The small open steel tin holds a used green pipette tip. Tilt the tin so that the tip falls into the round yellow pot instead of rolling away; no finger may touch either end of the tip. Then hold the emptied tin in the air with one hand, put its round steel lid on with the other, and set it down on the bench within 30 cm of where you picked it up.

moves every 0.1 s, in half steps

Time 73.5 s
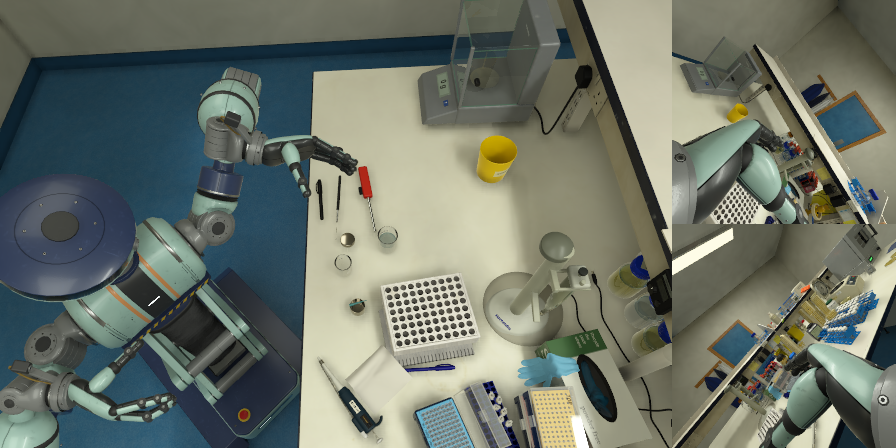C562 R402712293579513559560501420096t515488623i521606624m504606625r487607622e324763234 L483684373566513426430475433096t515512623i521394624m504394625r487393622e422714463

R498500501 L497500503
R497494503 L497496503
R497486503e502504501 L497488503e509476484
R499476504e502494501 L498476501e509464484
R497464503e502484501 L499464502e509452484
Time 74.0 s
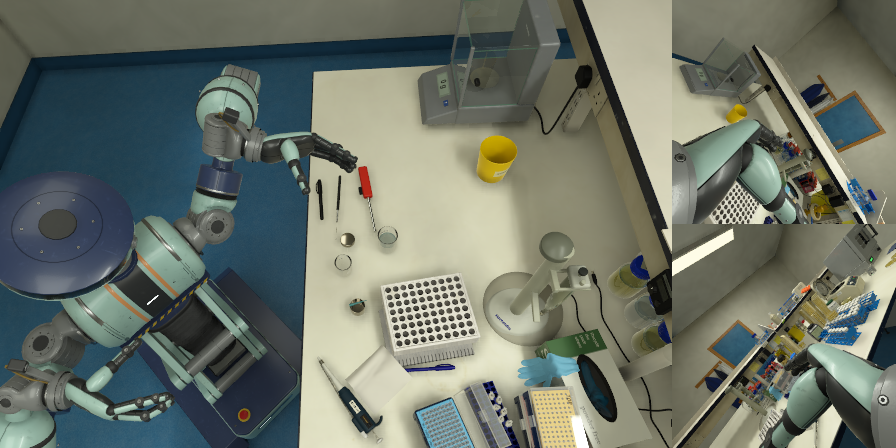C562 R402709293579513559560502420096t515488623i521606624m504606625r487607622e324761234 L482680373566513426430475433096t515512623i521394624m504394625r487393622e422711463

R497456503e504476499 L499456504e509446484
R497448503e504468499 L497450503e507440483
R499446504e504466499 L497448503e507440483
R497452503e502470499 L497452503e507442483
R497458503e502476499 L497456503e509446484
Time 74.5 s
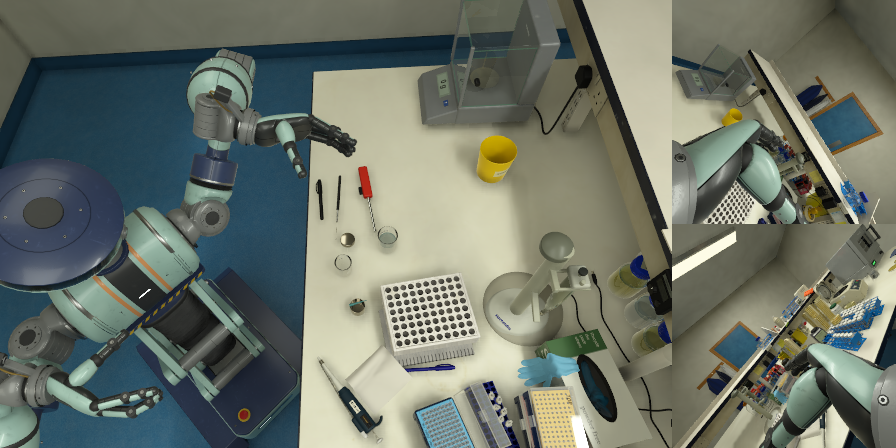C562 R402696293579513559560502420096t515488623i521606624m504606625r487607622e324748234 L482668373566513426430475433096t515512623i521394624m504394625r487393622e422700462

R497462503e502480499 L497462503e511448484
R499458504e502478499 L499460502e511446484
R499456504e502476499 L499458504e509444484
R497454503e502474499 L497454503e509444484
R497458503e501478498 L497458503e509446484
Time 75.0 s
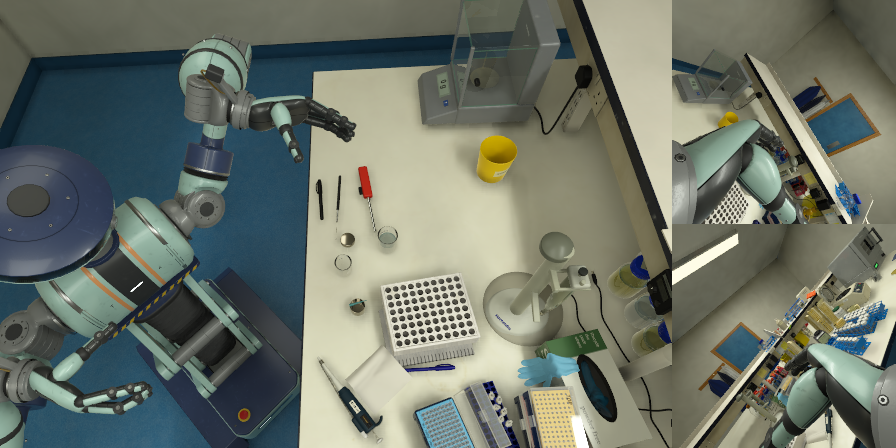C562 R402685293579513559560502420096t515488623i521606624m504606625r487607622e324737234 L482656373566513426430475433096t515512623i521394624m504394625r487393622e422689462

R497458503e502478499 L497458503e509446484
R497458503e502478499 L497458503e509446484
R497454503e502476499 L497456503e510444482
R497456503e502476499 L499458504e510444482
R497460503e502480499 L497462503e511446484
